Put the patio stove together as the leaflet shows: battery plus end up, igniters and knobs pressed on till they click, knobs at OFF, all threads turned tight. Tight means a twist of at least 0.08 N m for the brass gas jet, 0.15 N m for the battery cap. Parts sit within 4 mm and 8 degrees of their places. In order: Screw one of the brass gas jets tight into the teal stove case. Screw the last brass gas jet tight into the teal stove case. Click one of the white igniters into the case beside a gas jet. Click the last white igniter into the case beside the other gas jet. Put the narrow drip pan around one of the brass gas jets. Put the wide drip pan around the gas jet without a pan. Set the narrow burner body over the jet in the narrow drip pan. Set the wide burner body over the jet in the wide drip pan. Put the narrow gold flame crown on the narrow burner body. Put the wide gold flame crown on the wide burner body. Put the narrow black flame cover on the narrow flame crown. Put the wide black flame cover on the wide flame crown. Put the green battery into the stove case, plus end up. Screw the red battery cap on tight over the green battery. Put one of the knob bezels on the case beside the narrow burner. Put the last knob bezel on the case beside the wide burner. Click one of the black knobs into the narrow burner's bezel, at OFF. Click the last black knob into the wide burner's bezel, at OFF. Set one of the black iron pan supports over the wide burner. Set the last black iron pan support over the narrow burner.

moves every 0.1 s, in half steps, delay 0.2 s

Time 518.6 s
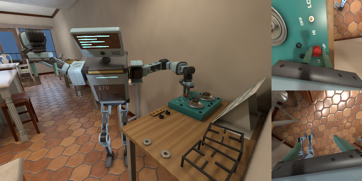C520 R367535432500600500400500496110e316507483 L611602494499600499481500598028e575543563

L500500500498614500500
L500500500498614500500e500512502
L500500500498614500500
L500500500498612500500
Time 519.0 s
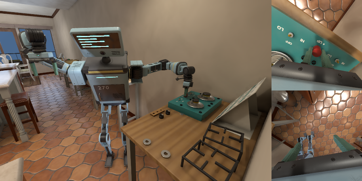C520 R367535432500600500400500496110e316507483 L611602494499600499562501578028e575545563

L500500500498612502500e500508500
L500500500500614502500
L500500500500614502500e500510502
L500500500500612502500
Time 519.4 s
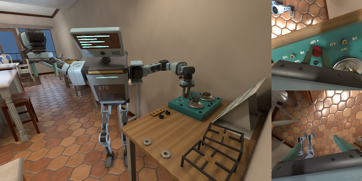C520 R367535432500600500400500496110e316507483 L611603494499600499599501515028e575546563

L500500500500614502500e500508502
L500500500500614502500
L500500500500614502500e500504500
L500500500500614500500
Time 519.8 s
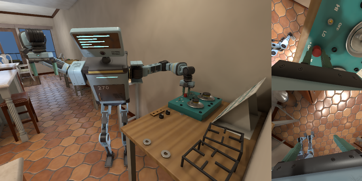C520 R367535432500600500400500496110e316507483 L611603494499600499569500427028e575548563

L500500500500614500500e500510502
L500500500500614500500
L500500500500614500500
L500500500500610500500e500504500
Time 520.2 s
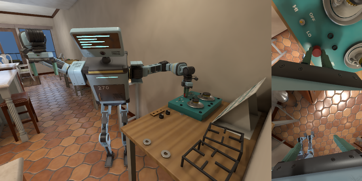C520 R367535432500600500400500496110e316507483 L611603494499600499490499401028e575549563

L500500500500588500500
L500500500500562500500
L500500500500534500500
L500500500500512500500
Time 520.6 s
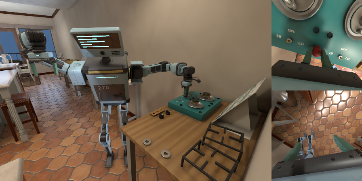C520 R367535432500600500400500496110e316507483 L611603494499600499426499432028e576549563

hold
hold
L500500500500500500513
hold
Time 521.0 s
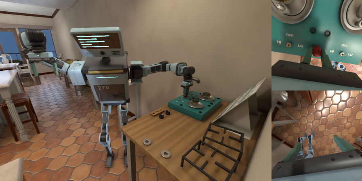C520 R367535432500600500400500496110e316507483 L611603494499600499420499440028e576549563

hold
hold
L500500500500474500500e500504500
L500500500500432500500
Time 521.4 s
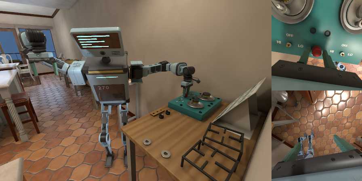C520 R367535432500600500400500496110e316507483 L611603494499600499420499440041e576549563

L500498500500402500500e500500500
L500498500500392500500
L500500500500392500500e500498500
L500500500500392500500
